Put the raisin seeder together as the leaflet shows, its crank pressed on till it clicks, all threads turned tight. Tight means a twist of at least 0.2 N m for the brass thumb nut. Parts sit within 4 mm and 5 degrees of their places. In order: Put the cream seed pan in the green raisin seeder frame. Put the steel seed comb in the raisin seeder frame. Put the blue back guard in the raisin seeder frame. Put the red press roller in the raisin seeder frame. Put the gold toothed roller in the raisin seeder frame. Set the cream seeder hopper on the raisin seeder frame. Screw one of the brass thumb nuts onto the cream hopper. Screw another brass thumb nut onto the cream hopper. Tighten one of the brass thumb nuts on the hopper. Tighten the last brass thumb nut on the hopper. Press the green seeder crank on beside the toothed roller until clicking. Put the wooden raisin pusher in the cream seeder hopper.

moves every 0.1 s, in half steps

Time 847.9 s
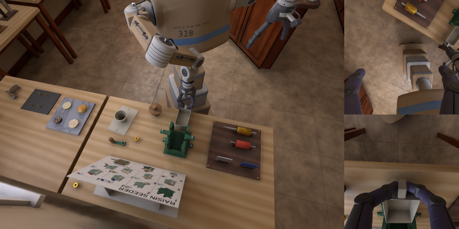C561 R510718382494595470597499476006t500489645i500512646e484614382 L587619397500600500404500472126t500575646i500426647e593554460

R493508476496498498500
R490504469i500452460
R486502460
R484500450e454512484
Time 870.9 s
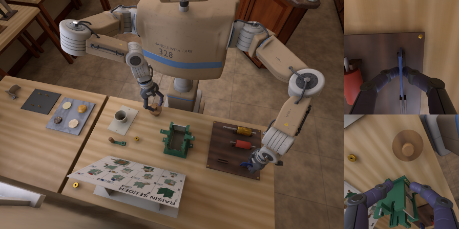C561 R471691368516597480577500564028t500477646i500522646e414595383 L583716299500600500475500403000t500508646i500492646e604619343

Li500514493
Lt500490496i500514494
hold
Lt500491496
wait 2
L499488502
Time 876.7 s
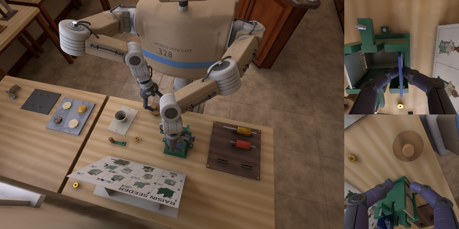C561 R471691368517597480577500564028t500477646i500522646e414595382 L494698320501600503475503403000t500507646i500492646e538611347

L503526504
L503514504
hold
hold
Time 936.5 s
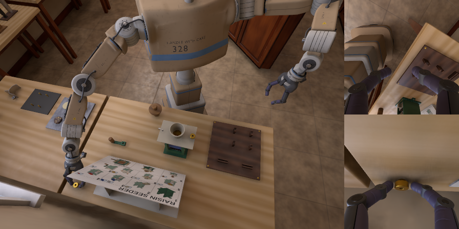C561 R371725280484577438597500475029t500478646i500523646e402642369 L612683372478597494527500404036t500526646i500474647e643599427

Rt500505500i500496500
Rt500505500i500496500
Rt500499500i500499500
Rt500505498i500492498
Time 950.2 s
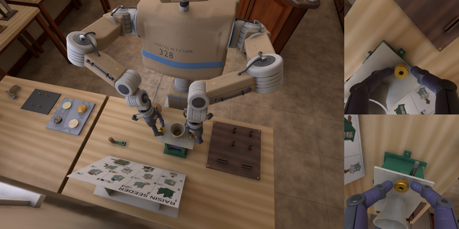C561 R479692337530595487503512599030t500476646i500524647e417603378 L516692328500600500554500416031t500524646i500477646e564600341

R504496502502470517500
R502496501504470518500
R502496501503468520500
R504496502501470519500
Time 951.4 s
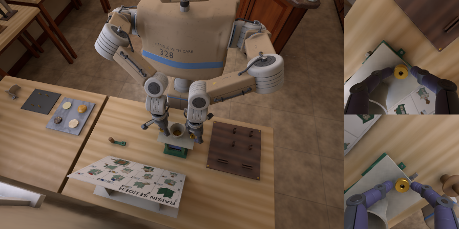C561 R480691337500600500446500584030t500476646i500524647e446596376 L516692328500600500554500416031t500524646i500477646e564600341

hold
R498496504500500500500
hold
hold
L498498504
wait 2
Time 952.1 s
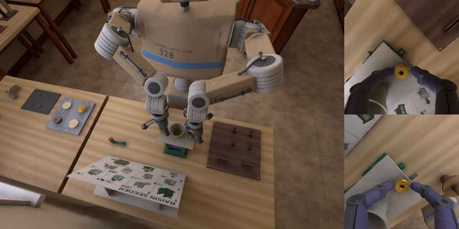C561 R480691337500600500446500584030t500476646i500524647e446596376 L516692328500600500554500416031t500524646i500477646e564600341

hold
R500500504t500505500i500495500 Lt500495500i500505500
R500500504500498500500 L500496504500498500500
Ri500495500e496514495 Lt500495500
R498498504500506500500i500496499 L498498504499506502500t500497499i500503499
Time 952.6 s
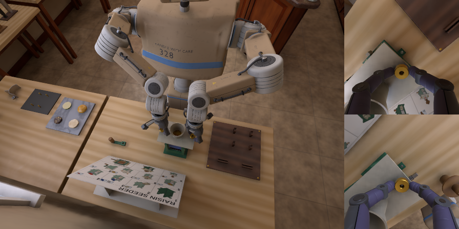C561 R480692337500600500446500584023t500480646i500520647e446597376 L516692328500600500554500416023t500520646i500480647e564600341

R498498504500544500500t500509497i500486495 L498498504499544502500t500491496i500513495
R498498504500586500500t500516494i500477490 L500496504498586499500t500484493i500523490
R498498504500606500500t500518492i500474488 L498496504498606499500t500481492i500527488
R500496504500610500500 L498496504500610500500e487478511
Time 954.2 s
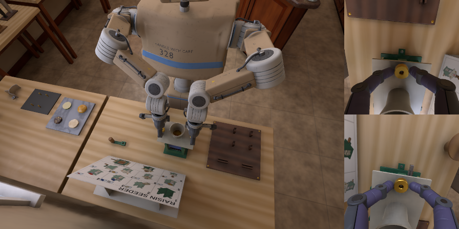C561 R480692337499600500502500600027t500478646i500521646e445599375 L515692328500600500498500400026t500522646i500479646e562596343

R498498504500392500500t500499500i500501500 L501496503498390499500i500499500
R498498504501398498500t500504500i500496500e502498501 L501496503498400499500t500496500i500504500
R499496502500434500500t500504501 L500498504500436500500
R499498502498482499500t500504500 L498498504500480500500
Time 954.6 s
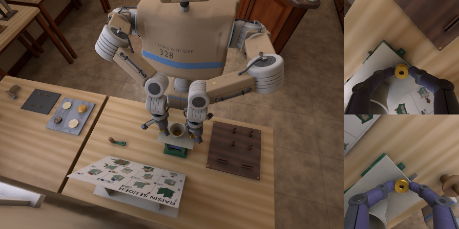C561 R480692337499600500446500584023t500480646i500520646e446597376 L516692328500600500554500416023t500520646i500480646e564600341

R500498504498542499500t500502499i500496499 L498498504500540500500t500496498i500506498
R500498504500586500500t500509496i500485494 L498498504500586500500t500489495i500517493
R498498504500606500500t500516493i500475489 L500498504500606500500t500482492i500526488e488480509
R498496504500610500500t500518492i500474488 L499496502500610500500
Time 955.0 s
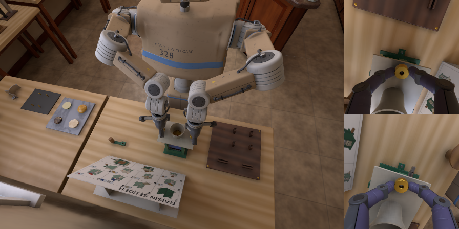C561 R480692337500600500506500600019t500481645i500517646e444601375 L516692328500600500495500400020t500519645i500483645e563597342

R498496504500608500500t500519492i500474488 L498496504500608500500t500482492i500526488
R498496504500608500500 L498496504499610502500
R498496504500608500500e501508498 L498496504499610502500
R497496505500604500500t500514495i500480492e504498500 L500496504500604500500t500486495i500520492
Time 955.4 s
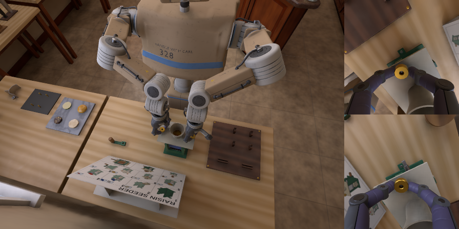C561 R480692337500600500576500565019t500481645i500517646e443605373 L515692328500600500424500435019t500518645i500482645e561593344

R499496506500566500500t500505499i500493498 L500496504500566500500t500495499i500507498
R499498506500518500500t500499500i500501500 L498496504500518500500t500501500i500499500
R499498506500460500500t500497500i500503500 L499496502498460499500t500503500i500497500
R499498506500414500500 L501498503498414499500e504514493
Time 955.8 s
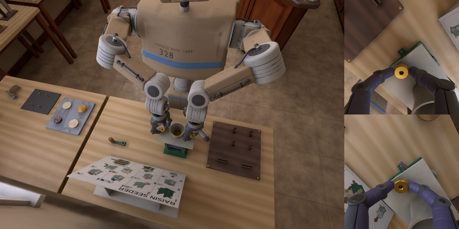C561 R480692337500600500575500567024t500478646i500519646e444604374 L515692328500600500426500433025t500521645i500480646e561592344

R498496504500394500500 L500498504500394500500
R499496502500390500500 L498498504500392500500
R501498503500390500500i500501500 L500498500500392500500
R500498504500390500500i500502500 L501498503500388500500i500499500
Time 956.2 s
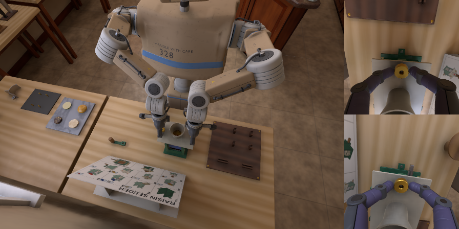C561 R480692337500600500502500600026t500478646i500520646e445599375 L515692328500600500498500400026t500522645i500479646e563597342

R498498504500390500500t500499500 L501498503500388500500t500501500e502520492
R498498504500400500500t500504501i500497501e502500501 L500498504501400498500t500496501i500503501
R499496502500434500500 L498498504500434500500i500503501
R498498504500474500500t500505500 L499496502500474500500
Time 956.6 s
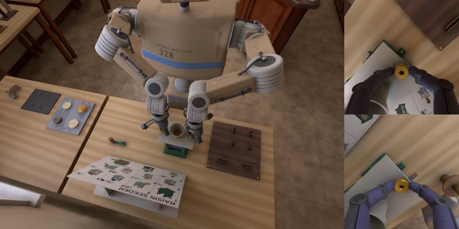C561 R480692337499600500446500584023t500480647i500520647e446597376 L515692328500600500555500416023t500520647i500480647e564600341

Rt500503498i500496498 Lt500497498i500504498
Rt500510496i500485494 Lt500490496i500515494
Rt500514494i500479491 Lt500486493i500522490
Rt500516493i500477490 Lt500484493i500524489
Rt500517493i500476489 Lt500483493i500525489
Rt500518492i500475488 Lt500482493i500527488
R498496504t500519492i500474488
R497494505 L500494504
Lt500482492
hold
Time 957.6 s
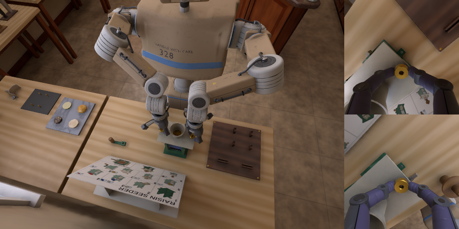C561 R480692337499600500445500584019t500482645i500517646e446597376 L516692328500600500555500416019t500518646i500482646e564600341

Lt500483493i500525489
hold
R498496504500524500500t500518493i500475489 L500496504500524500500t500484493i500523489
R498496504500568500500 L500496504500566500500i500523490
R498496504500598500500 L498496504498598499500
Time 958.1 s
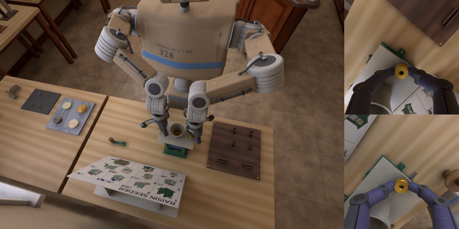C561 R480692337499600500465500594019t500482646i500517646e445599375 L516692328500600500535500406019t500518646i500482646e564599341

R497496505500610500500 L498496504498610499500
R497496505500608500500t500517493i500477490 L500496504500610500500e490478510
R497496505500612500500t500516494i500479491 L500494504500612500500
R497496505500610500500t500515494i500480492e500514496 L500494504500610500500
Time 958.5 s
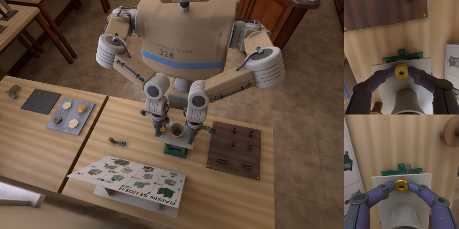C561 R480692337500600500545500589019t500481646i500517646e443604374 L515692328500600500455500411019t500518646i500482646e562594343

R497496505500608500500i500481492e503504499 L500496504500608500500
R497496505500586500500t500508497i500490496e504498500 L500496504499586502500t500492497i500512496
R499496506500544500500t500499500i500499500 L500496504499544502500t500501500i500501500
R499496506500488500500t500498500i500502500 L501496503500490500500t500502500i500498500
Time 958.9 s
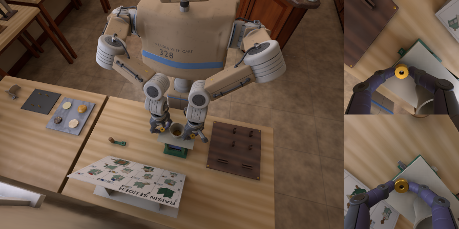C561 R480692337500600500588500548021t500481646i500518646e443604374 L516692328500600500413500451021t500519646i500482646e560591345

R499496506500434500500t500496500i500503500 L498496504500434500500t500503500i500497500
R497496505500400500500 L498496504500400500500
R498498504500390500500 L499498502500390500500i500498500
R499498502500388500500i500501500 L502498501501388498500i500499500e502520492
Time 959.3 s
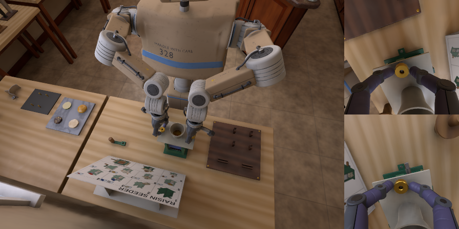C561 R480692338500600500542500591027t500477646i500521646e444600375 L515692328499600500458500409027t500522646i500479646e562595343

R499498502500390500500i500502500 L501498503501392498500t500501500i500499500
R500498504500390500500 L499498502500390500500i500499500
R500496504498390499500e504494502 L499498502500388500500t500501500
R499496502498416499500t500505500i500496500 L500496504500416500500t500495500i500504500
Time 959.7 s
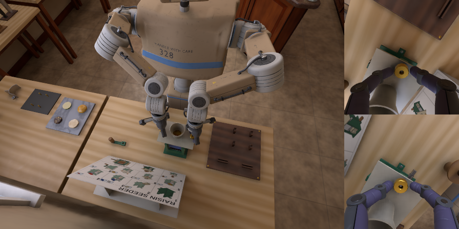C561 R480692337500600500463500593029t500477646i500522646e446597376 L516692328500600500538500407029t500523646i500478646e564599341

R498498504500456500500 L498496504500456500500t500495500
R498498504500510500500t500505500 L500498504500512500500
R500498504500566500500t500502499i500498499 L500498504500566500500t500499499i500502499
R500498504500600500500t500509496i500488495 L500498504498600499500t500492496i500513495e488480509
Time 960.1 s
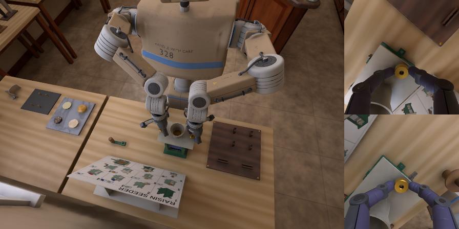C561 R480692337500600500465500594023t500480646i500519646e446598376 L516692328499600500535500406023t500520646i500480646e564600341

R498498504500610500500t500516493i500478490 L498498504498610499500t500484493i500523490
R495498504500608500500t500519492i500474488 L498496504500608500500t500482492i500526488
R495496504500612500500i500476489 L498496504500610500500t500481493
R494496506500610500500t500519492i500475489 L498496504500608500500e487480511
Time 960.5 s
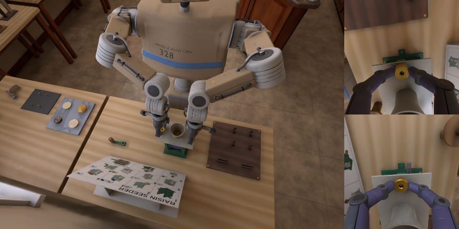C561 R480692337500600500544500590019t500481645i500517645e443603374 L516692328500600500456500410019t500518645i500482645e562595343

R494496506500610500500e502512496 L498494504500612500500i500525489
R496496507502586501500t500510497i500487496e507502499 L498496504500586500500t500491496i500513495
R496496507502544501500t500499500i500499500e509500500 L500496504499542502500t500501500i500501500
R497496510500488500500t500497500i500502500 L500496504499488502500t500503500i500498500
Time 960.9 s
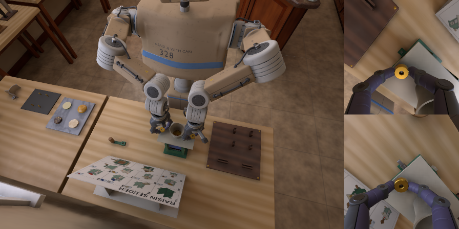C561 R480692337500600500588500548021t500481646i500518646e443604373 L516692328500600500413500451021t500519645i500482646e560591345

R498498508499434502500 L498496504500434500500
R497498505500400500500 L498496504501402498500
R499496502500390500500 L501498503501392498500
R499496502500390500500 L501500503498392499500
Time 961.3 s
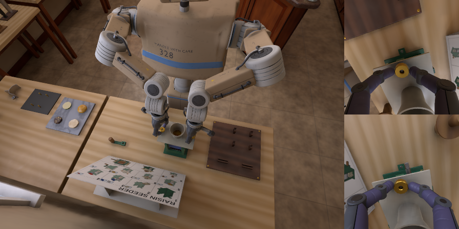C561 R480692337500600500542500591025t500478646i500519646e444601375 L515692328500600500459500409025t500521646i500480646e562595343

R501498503500392500500 L499498502498392499500e502518492
R500498504500390500500 L501498503500388500500
R498498504500390500500e504496502 L501498503500388500500
R498496504500414500500t500504500i500497501 L498498504500414500500t500498500i500503500
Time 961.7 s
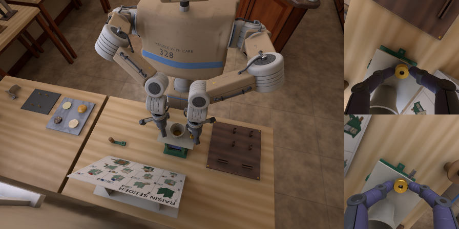C561 R480692337499600500463500593025t500478646i500520646e446597376 L516692328500600500537500407025t500521645i500480646e564599341

R498498504499454497500t500506498i500492498 L498496504500456500500t500491497i500513496
R498498504498510499500t500513495i500482493 L500496504500512500500t500484494i500523491
R498498504500566500500t500518492i500474487 L500498504500566500500t500482492i500526488
R498496504500600500500t500517493i500475488 L501498503500598500500t500482493i500526488e488480509
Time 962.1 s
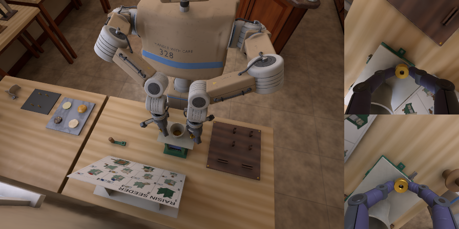C561 R480692337500600500466500594020t500480645i500517645e445598375 L515692328499600500534500406020t500519645i500483645e564600341

R498496504500608500500t500518493i500475489 L499496502500608500500
R496496503500610500500 L498496504498610499500
R496496503500610500500 L499496502498610499500
R495496504500608500500e500516496 L499496502500608500500
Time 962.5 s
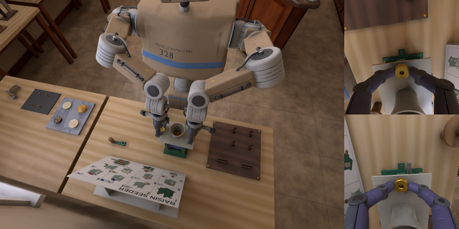C561 R480692337500600500544500590019t500481645i500517645e443604374 L516692328500600500456500410019t500518645i500483645e562595343

R494496506500612500500e504506497 L498496504500612500500
R496496507500586500500t500509497i500487495e505502498 L498496504499586502500t500491497i500514495
R497496505500544500500t500499500i500499500e505504498 L498496504499542502500t500501500i500501500
R497496505500490500500t500498500i500502500 L498496504500488500500t500502500i500498500
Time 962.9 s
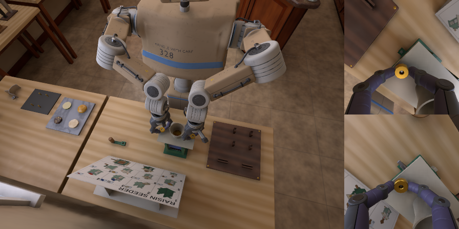C561 R480692337500600500587500548021t500480645i500518646e443604373 L516692328500600500413500451021t500519645i500482646e561592345

R497498505500434500500t500498500 L498498504500434500500t500502500i500498500
R497498505500402500500 L498498504500404500500
R500498504500392500500 L501498503500394500500e502518492
R501496503500390500500t500501500 L501498503501390498500
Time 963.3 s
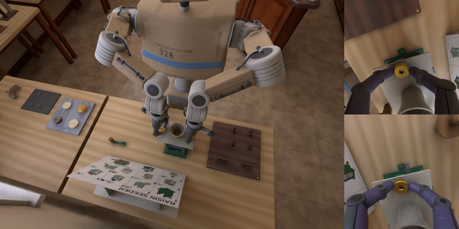C561 R480692337500600500542500591025t500478645i500519646e444601374 L515692328499600500458500409025t500521645i500480646e562595343

R500496504500392500500t500501500 L501498503501392498500
R498498504500392500500 L501498503500392500500
R498498504500392500500e505494503 L501498503500390500500
R498496504500416500500t500502500i500497500 L500496504500416500500t500497501i500503501
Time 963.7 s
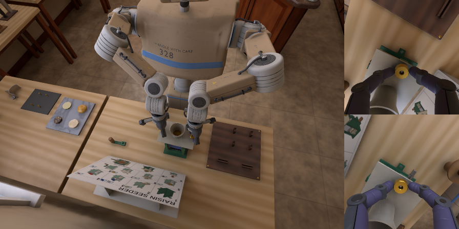C561 R480692337499600500464500593024t500478646i500519646e446597376 L516692328500600500536500407025t500521645i500480646e564600341

R500496504498456499500t500510497i500486496 L498496504498456499500
R500498504498488499500t500517494i500477490 Lt500501500i500500501
R498498504t500518493i500475488 L498498504500498500500t500494497i500510496
Rt500519492i500474488 Lt500487494i500520491
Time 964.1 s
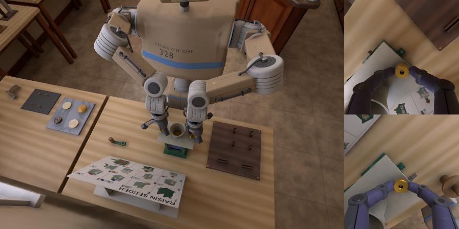C561 R480692338500600500446500584020t500480645i500516645e446597376 L515692328500600500554500416023t500521646i500481647e564601341

R499498502500500500500 L501498503t500482493i500525488
Li500525488
Rt500518493 Lt500482493i500526488
R498496504500526500500 L500496504500524500500
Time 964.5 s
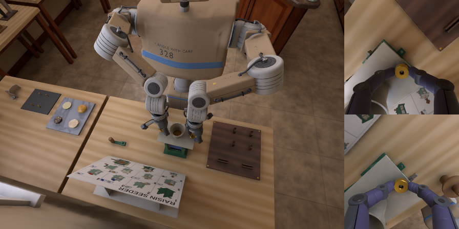C561 R480692337500600500446500584019t500481645i500517645e446597376 L515692328500600500554500416019t500518645i500483646e564601341

R498496504500568500500 L500496504500568500500
R498498504500600500500 L500496504500600500500e488478509
R498498504500610500500 L498496504500610500500
R498496504500610500500 L498496504500612500500
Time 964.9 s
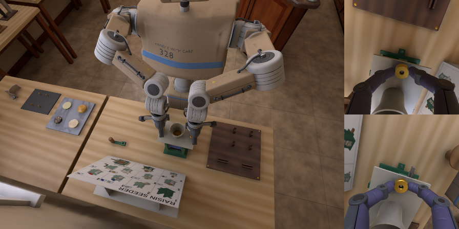C561 R480692337500600500506500600019t500481645i500517645e444601375 L515692328500600500494500400019t500519645i500483646e563597342

R498496504500610500500 L501496503500610500500
R498498504500610500500e500518496 L501496503500608500500
R497498505500612500500e504508497 L498496504497612501500
R497496505500586500500t500509497i500486495 L498496504499588502500t500491497i500514495
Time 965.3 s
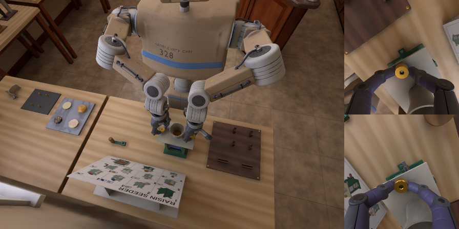C561 R480692337500600500578500563019t500481645i500517645e443604374 L516692328500600500423500437019t500518645i500483646e561593344

R497498505500542500500t500499500i500499500e504500500 L498496504500544500500t500501500i500501500
R497498505500488500500t500498500i500502500 L498496504500488500500t500502500i500498500
R497498505500434500500t500497500i500502500 L498498504500434500500t500503500i500498500
R498498504500400500500 L499498502500400500500e505516491
